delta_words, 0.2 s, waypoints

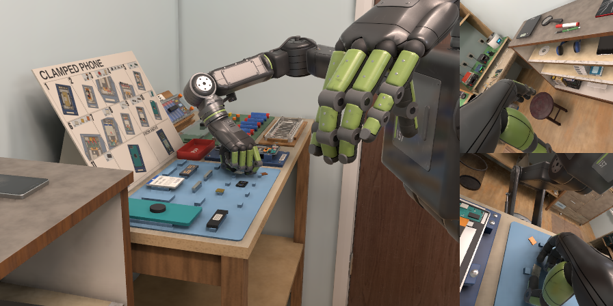R 26 388 1099, 1 100 0, 81 -1 -59, 13, tips 17 27 107, 17 67 108, 6 43 74, -10 40 66, -22 39 59. L 126 111 428, 0 100 -1, 81 0 59, 96, tips 15 12 123, 21 -106 124, 4 -106 125, -13 -107 122, -28 -104 102. Base. Camera 388, 0 29 96, 100 -1 0

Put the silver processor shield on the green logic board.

R right 0 close 7t500505500i500495500m500500500r500500500l500500500 L right 0
